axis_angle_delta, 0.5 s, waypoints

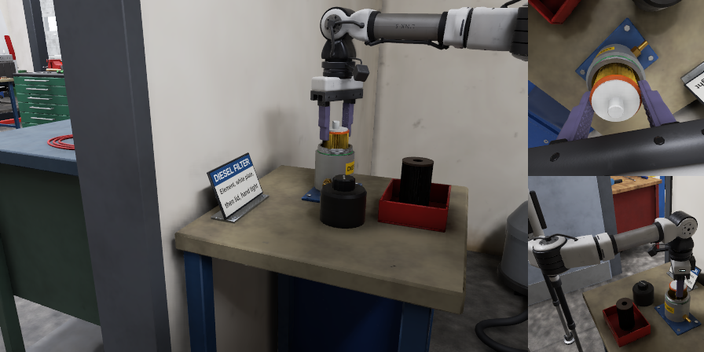R 722 441 140, -1 0 -100, -78 63 0, 55. Base. Camera -194 339 324, 92 27 -30, 28 -96 -1

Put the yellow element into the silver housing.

position: 0.0 0.0 -1.2; rotation: -0.60 0.07 0.80 0.1; gripper: 7.2
base: 0.0 0.0 0.0
